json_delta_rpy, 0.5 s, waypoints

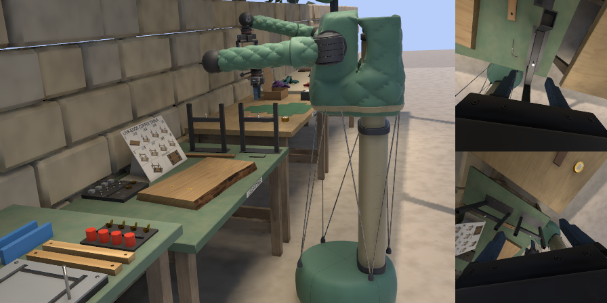R 602 -542 1290, 1 0 -100, -78 -62 0, 110. L 508 -325 1057, 0 1 -100, -7 -100 -1, 60. Base. Camera -11 2325 1491, 25 -93 -27, -97 -25 -6

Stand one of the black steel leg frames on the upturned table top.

{"right": {"position": {"x": 0.4, "y": 2.1, "z": 0.6}, "rotation": {"roll": 0.4, "pitch": 0.1, "yaw": 0.6}}, "left": {"position": {"x": -2.6, "y": -8.9, "z": -4.6}, "rotation": {"roll": -0.3, "pitch": -0.1, "yaw": -0.1}}, "base": {"forward": 0.0, "left": -0.1, "turn_left": 0.0}}
